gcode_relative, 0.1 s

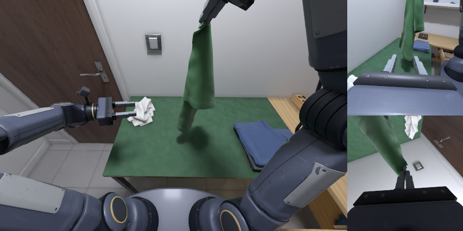R 442 -80 1385, 62 25 -74, 2 94 33, 4. L 409 167 1092, 30 -93 -19, -95 -31 0, 46. Base. Head 0 49. Camera 50 0 1462, 66 0 -75, 0 -100 0

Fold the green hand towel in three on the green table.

T1 G91 G1 X-0.9 Y-0.8 Z-0.7 A-1.7 B-0.1 C2.3 S1.6
T2 G91 G1 X0.8 Y-1.4 Z2.1
